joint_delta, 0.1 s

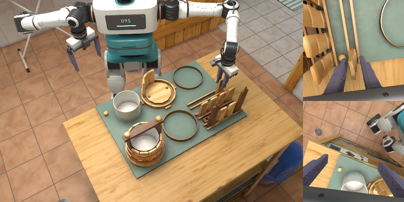R joints 115 49 -81 118 -61 106 31, 340 -190 279, 0 0 -100, -69 73 0, 128. L joints 91 90 -90 104 -90 91 -47, 364 500 96, 0 0 -100, -87 -49 0, 33. Torso joints 385. Base. Camera 1320 127 1282, -58 -1 -81, 2 100 -2

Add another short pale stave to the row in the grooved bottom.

L500500500500500500500467 B500500500
